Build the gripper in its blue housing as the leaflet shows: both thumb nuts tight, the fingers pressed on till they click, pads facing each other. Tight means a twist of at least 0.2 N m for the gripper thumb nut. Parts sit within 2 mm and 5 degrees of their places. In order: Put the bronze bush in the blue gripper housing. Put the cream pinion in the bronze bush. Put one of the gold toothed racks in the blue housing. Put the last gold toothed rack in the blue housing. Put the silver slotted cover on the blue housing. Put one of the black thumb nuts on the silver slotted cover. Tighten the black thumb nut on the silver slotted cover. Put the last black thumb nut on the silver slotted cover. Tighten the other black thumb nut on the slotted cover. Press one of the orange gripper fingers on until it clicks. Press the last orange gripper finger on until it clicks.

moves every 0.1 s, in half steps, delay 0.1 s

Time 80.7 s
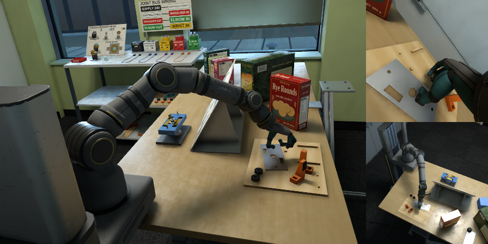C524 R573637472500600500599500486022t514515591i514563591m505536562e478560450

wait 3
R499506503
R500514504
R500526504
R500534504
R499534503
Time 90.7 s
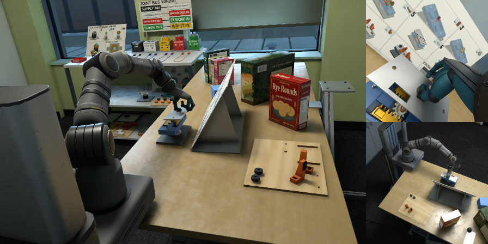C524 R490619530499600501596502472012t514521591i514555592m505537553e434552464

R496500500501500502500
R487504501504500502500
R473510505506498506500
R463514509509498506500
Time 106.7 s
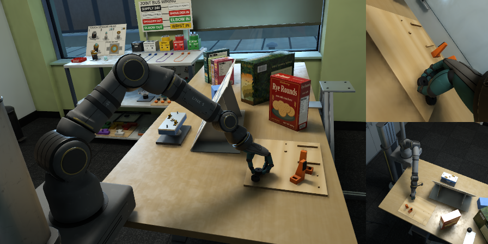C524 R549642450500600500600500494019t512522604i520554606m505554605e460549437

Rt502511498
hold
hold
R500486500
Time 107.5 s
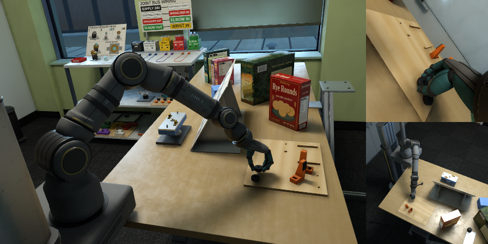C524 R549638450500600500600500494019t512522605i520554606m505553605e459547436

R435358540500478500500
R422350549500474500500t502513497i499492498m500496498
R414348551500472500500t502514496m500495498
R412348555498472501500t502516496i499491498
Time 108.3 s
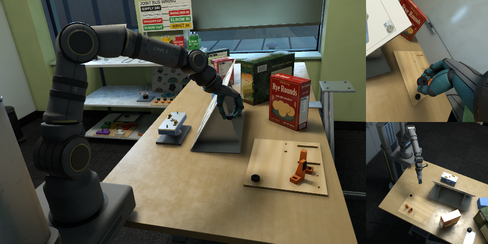C524 R526594464501600500598499520019t513523605i520554606m506553605e435525420

R370442605498454501500
R367480616500450500500
R369512619500450500500
R376546619501452502500
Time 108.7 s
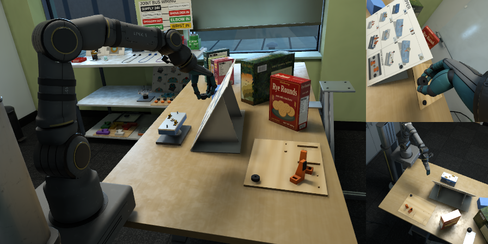C524 R507583479501600500591500543019t513523605i520554606m505553605e428521412

R384574617499454503500
R395598612499458503500
R404612607500460500500
R414616600500464500500
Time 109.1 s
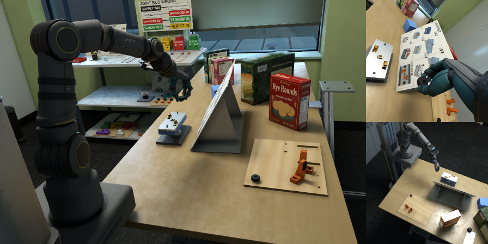C524 R488592498500600499577500564019t513523605i520554606m505553605e427523418

R422614591501466502500
R439606573501474502500
R456594554503480501500
R475572532
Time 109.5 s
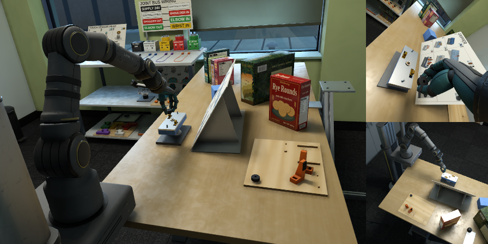C524 R475610513500600499563501577018t513523605i520554606m505553605e427528430

R488550515
R496528505t501513496i499491497m500496498
Rt501511497i499492498m500497499
hold
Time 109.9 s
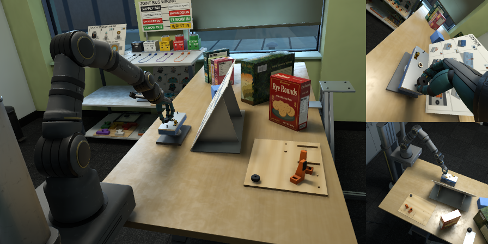C524 R472620517500600500559500580019t513523605i520554606m505553605e428531435

Ri499493498
hold
hold
hold
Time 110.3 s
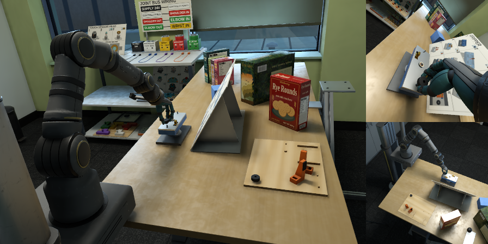C524 R472620517500600500559500580019t512522605i521554606m505553605e428531436

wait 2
R503502498
R506504499504500502500
R505506497
R505508497
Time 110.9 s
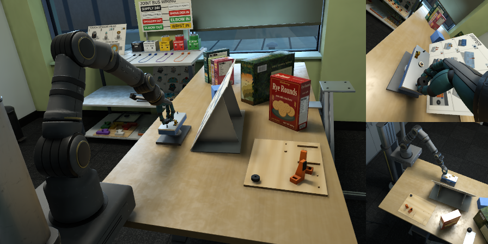C524 R472621517500600501559499580019t512522605i521554606m505553605e428531436

R503508498
R503510501
R501510502
R500512500
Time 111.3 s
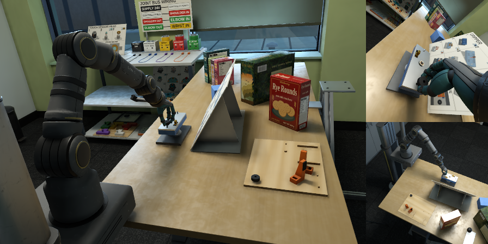C524 R472622517499600502559499580019t512522605i521554606m505553605e429531436

R500512500
R500512500
R500510500
hold
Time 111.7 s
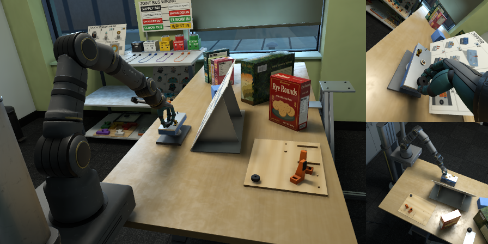C524 R472624517499600502559499580019t512523605i521554606m505553605e429532437

R502504499i498492497
Rt502513497i498491497m500495498
R500500500t502514496i498490497
Rt502515496
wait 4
R501498502497510499500t502511498i498491498m500497499
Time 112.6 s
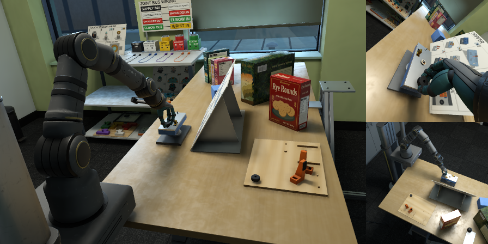C524 R472624517499600502559499580018t512523605i521554606m505553605e429532437

R501496502494524499500
R499496503494556499500t502512497
R498496501497588499500t503512497
R498496501499614498500t503514496m500496498
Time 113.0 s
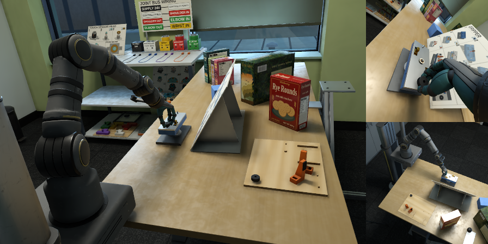C524 R472624517499600499572501569019t512523605i520554606m505553605e424534439

R498498501501624497500t503515496i498490497m500495498
R498500501501606494500t503516495i498489496m500494497
R498500501501580497500m500494498
R498500501501560497500
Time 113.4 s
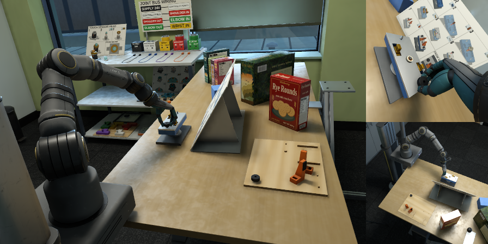C524 R472624517499600500599501515018t511523605i520554606m505553605e409544449

R500500500500550500500
R500500500500546500500
R500500500500548500500
R503500501500572500500
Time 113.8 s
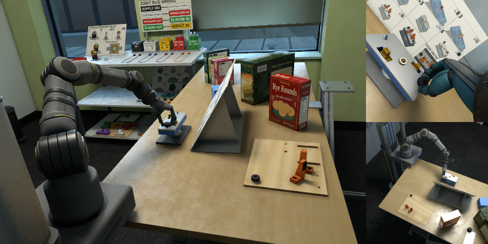C524 R472624517500600500599500487018t511523605i520554606m505553605e407551453

R504500502500592500500
R503500501500578500500t505516496
R503500501498548501500
hold
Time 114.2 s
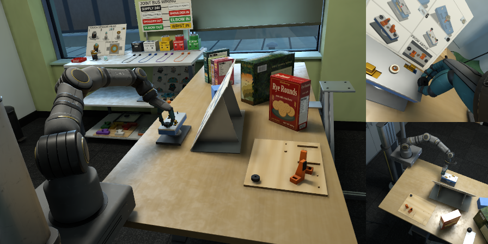C524 R472624517500600500585500448018t510523605i520554605m505553605e412561459

hold
R503500501500502500500
Rt506517495
hold
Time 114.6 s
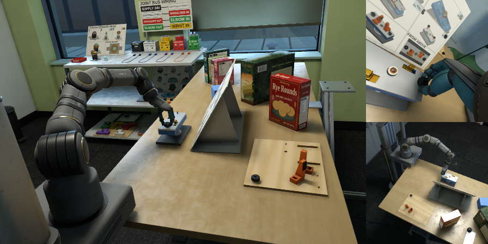C524 R472624517500600500583500444018t511523605i520554605m505553605e415563460

hold
R503500501501496502500t503509498i499495499m500497499
R502500499501486502500t499500500i500499500m500499500
R500496500501448502500t500499500i500501500m500501500
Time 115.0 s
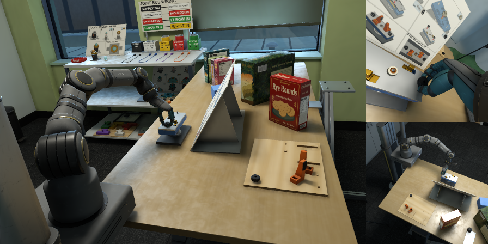C524 R472624517500600500583500444019t511522605i520554606m505553605e414563460

R500494500500406500500t500499500i500502500m500502500
R500494500500372500500t500498500i500502500m500502500
R500494500500358500500t500498500i500503500m500503500
R500494500500352500500t501495500i500505500m500506500
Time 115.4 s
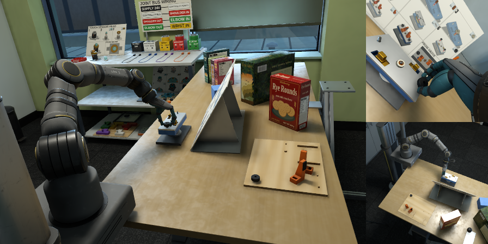C524 R472623517500600500599500489024t511520605i520557606m505556606e408553455

R500494500500352500500t501497500
R500494500500358500500t501499500m501503500
R503494501503368501500
R504492502504382500500
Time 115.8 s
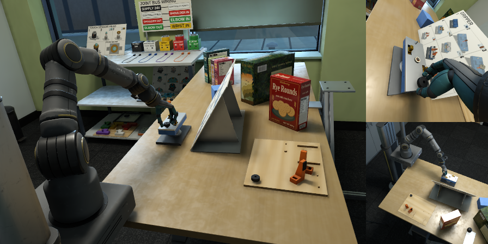C524 R472624517499600498578502563032t512517605i520561606m505561606e416537443

R506488501504396500500
R506488501504398500500t501500500e642500437
R506490501503394501500e643522442
R506494501504378502500e648550450
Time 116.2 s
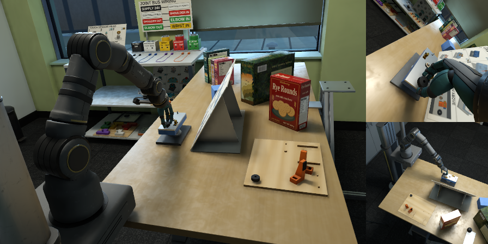C524 R472623517500600497530502595031t512517605i520561606m506561606e439532433

R504496500505366504500
R506494499505356504500
R506496499505352504500
R504500500503352505500
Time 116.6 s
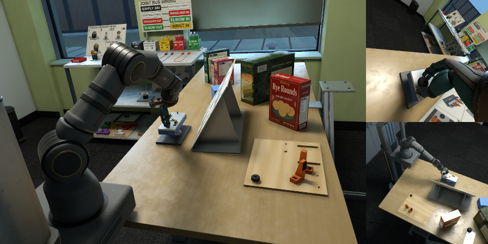C524 R472623517501600498459502591031t513517605i520561606m506561606e460541427

R503504501502360503500
R502506499500398504500
R502504496499440503500
hold
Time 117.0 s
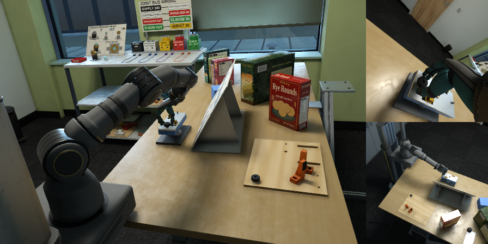C524 R472624517500600500410500544031t513517605i520561606m506561606e468559437

hold
hold
hold
R500500500500504500500t500506500i500493500m500494500
R500500500500510500500
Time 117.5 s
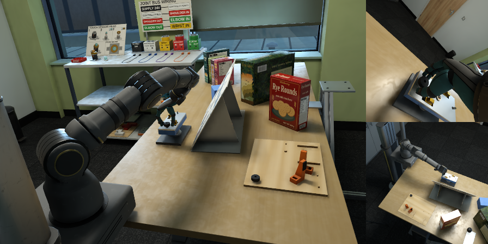C524 R472624517500600500407500538031t513517605i520561606m506561606e467563439

R500500500500520500500t500506500i500493500m500494500
R502500499500534500500t500506499i500498499m500499499
R503498498500572500500t500503499i499496499m500498499
R503498498500610500500t501509497i499493498m500495498
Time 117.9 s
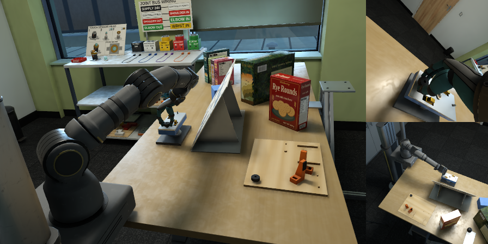C524 R472624517500600500411500546021t512522605i521556606m506556606e468560437

R503494498500642500500t502513496i498490497m499492497
R504492500500654500500t502515495i498490497m499492497
R504492500502652499500
R504492502501644497500
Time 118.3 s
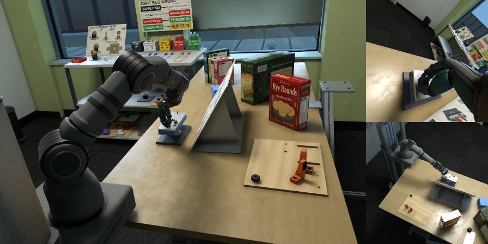C524 R472624517500600498458501591019t513524604i520555606m505555605e463544428

R504490502503630498500
R502490503503616498500t501514496e347460550
R502490503503608498500e351484552
R500490504502608499500e352506557
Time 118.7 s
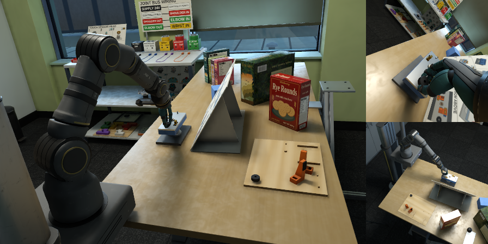C524 R472624517499600498530502595018t513524604i520555606m505554605e442533432

R499492503501620497500
R498494501500636496500
R500496500500650493500
R499498498500660493500
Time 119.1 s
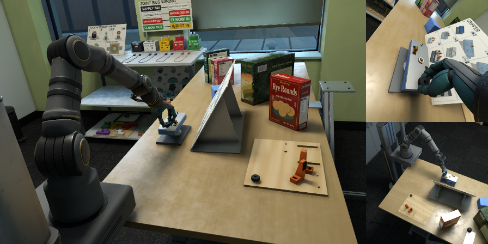C524 R472624517497600499580503560018t512523604i520555606m505554605e419536442

R501500497499662494500
R502500499498662497500
R502500499498632497500
R501500497497584499500
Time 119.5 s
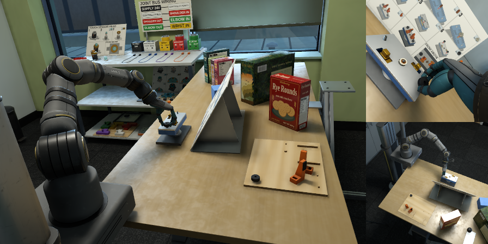C524 R472624517499600501597501477019t512523604i520554605m505554605e409553455

hold
Rt504516496m500494498
R501500497
hold
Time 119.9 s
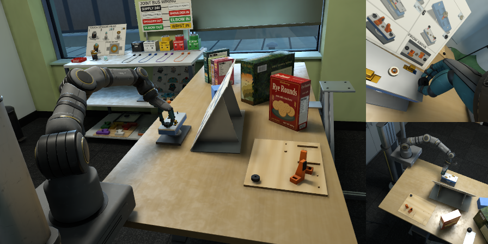C524 R472624517500600501583500444018t511523604i520554605m505555605e415562460

Rt502511497i499494498m500496498
R501500497500496500500t500503499i500498499m500499499
R501498497500482500500t500499500i500501500m500501500
R499496498500444500500t500499500i500501500m500502500
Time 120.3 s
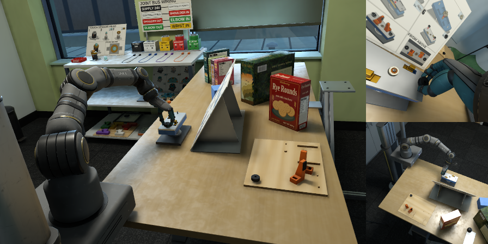C524 R472624517500600500583500444019t512523605i520554605m505555605e415562460

R499494498500402500500t500499500i500502500m500502500
R497492499500372500500t499498500i500503500m500503500
R499492498500356500500t500496500i500506500m500505500
R500494500500352500500m500504500
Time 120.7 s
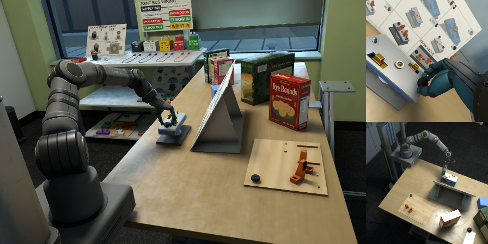C524 R472623517500600500598501481024t512520605i520557605m505557605e409552454

R501496502500352500500t501498500i500503500
R501496502500360500500
R501494502502370499500t501500500m501500500
R501490502503386498500
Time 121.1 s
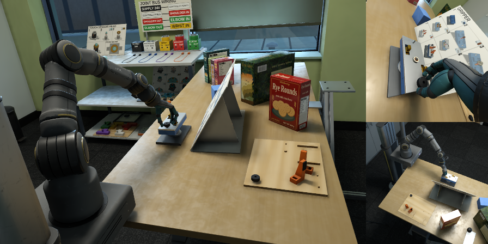C524 R472624517499600498582502557031t512517605i520561605m505561605e417536443

R504488502504396500500
R506488501503398501500e646506435
R506490501504392502500
R506492501504378502500
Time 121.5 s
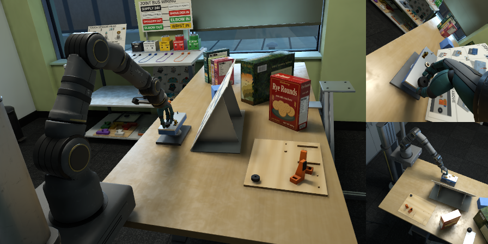C524 R472624517501600497528502596031t513517605i520561605m506561605e445533431

R504496500505366504500
R504496500506358506500
R504498500504354507500
R504500500503352505500
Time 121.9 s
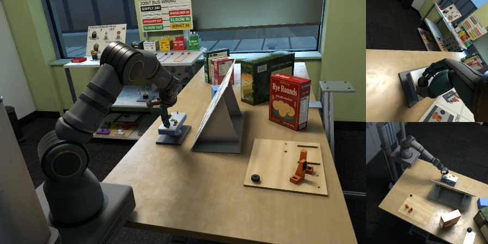C524 R472624517502600498467502594031t513517605i520561605m506561605e462542427

R503504501500362504500
R502506499499400503500
hold
hold
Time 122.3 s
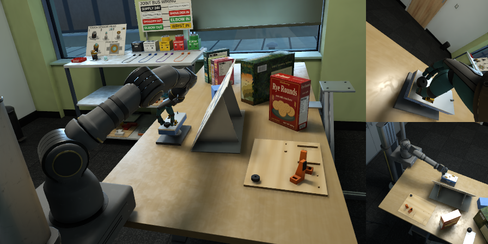C524 R472624517501600500412501547031t513517605i520561605m506561605e469561436

hold
hold
Rt500501500i500499500
R502498499501504502500t500506500i500495500m500496500
R502498499501510502500
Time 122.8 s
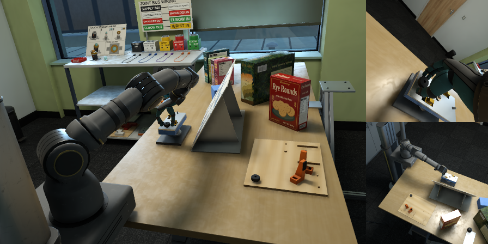C524 R472624517500600500408500538031t513517605i520561605m506561605e468564439

R502498499500518500500t500506500i500495500m500495500
R501500497500534500500t500505500i500494500m500495500
R502500499500572500500t500500499i499500500m500498500
R503498498500612500500t501505498i499497499
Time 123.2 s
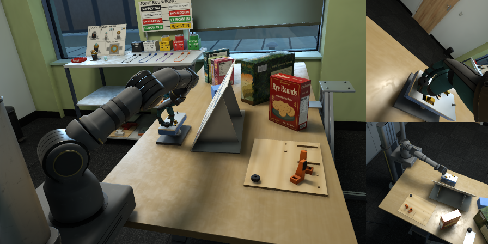C524 R472624517500600500411500546021t513523605i521556606m506557605e469561436

R504496500500642500500t502511497i499495498m499496498
R504494500500654500500t502516496i499492498m499494498
R502492499500652500500i499492498
R500492500502644499500i498491498m500495498
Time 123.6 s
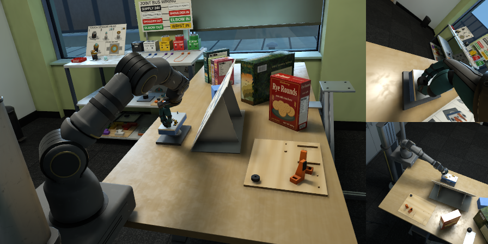C524 R472624517500600499458501591019t512524604i520556605m505555605e465546427

R499492503502628499500
R500490504503614498500t504514496
R499490506503606498500e349480556
R499490506503606498500e353502556
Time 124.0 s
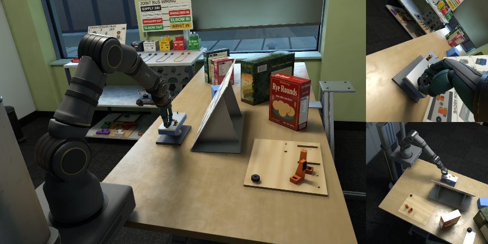C524 R472624517499600498529502596018t511524604i520556606m505554604e443533432

R498492504501616497500e352526561
R498496504502634496500e353554570
R497496502501650494500
R497498502500660493500
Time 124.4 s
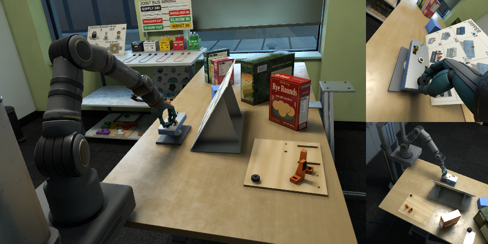C524 R472624516497600498579503561018t511524604i520556606m505554604e421535441

R499500503499662494500
R502500503499662494500
R501500502498636497500
R501500502498588497500t506516495m500497499
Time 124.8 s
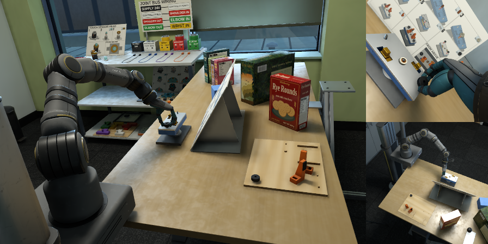C524 R472624517499600500598502479018t510523604i520554605m505554604e411551454

hold
hold
hold
R503500501500502500500
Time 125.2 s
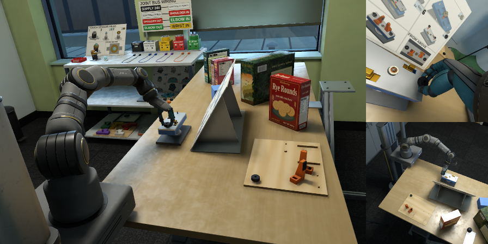C524 R472624517500600500583500444018t510523604i520555606m505554604e416561460

hold
hold
R501500502500496500500t505512497i499494498m500497499
R500498500500484500500t502504499i500498499m500499499
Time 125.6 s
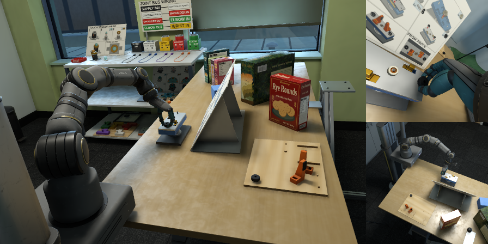C524 R472624517500600500582500443018t511523604i520555606m505554604e416561460

R500496500500448500500t500499500i500501500m500501500
R500494500500406500500t500499500i500501500m500501500
R498492501500374500500t500499500i500502500m500502500
R498492501500358500500t500498500i500503500m500503500
